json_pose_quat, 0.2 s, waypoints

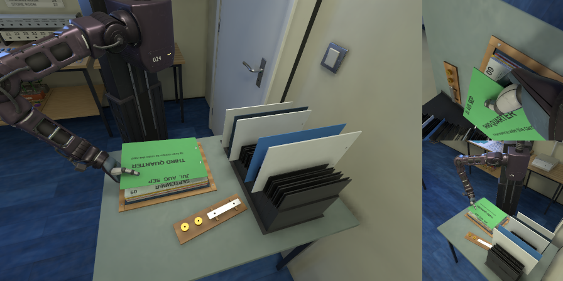R 285 -325 85, 83 56 2, 10 -11 -99, 0, tips 12 33 104, 18 45 106, 3 43 105, -10 41 102, -24 41 91. Base. Camera 703 -518 660, -39 61 -70, 81 59 6
{"arm": {"position": [0.285, -0.325, 0.085], "rotation": [0.605, -0.640, 0.280, -0.381], "gripper": 0.000, "thumb": [0.012, 0.033, 0.104], "index": [0.018, 0.045, 0.106], "middle": [0.003, 0.043, 0.105], "ring": [-0.010, 0.041, 0.102], "little": [-0.024, 0.041, 0.091]}, "base": [0.000, 0.000, 0.000]}

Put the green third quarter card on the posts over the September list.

{"arm": {"position": [0.269, -0.346, 0.085], "rotation": [0.562, -0.683, 0.307, -0.351], "gripper": 0.003, "thumb": [0.012, 0.029, 0.104], "index": [0.018, 0.047, 0.105], "middle": [0.003, 0.046, 0.105], "ring": [-0.010, 0.044, 0.102], "little": [-0.024, 0.044, 0.091]}}
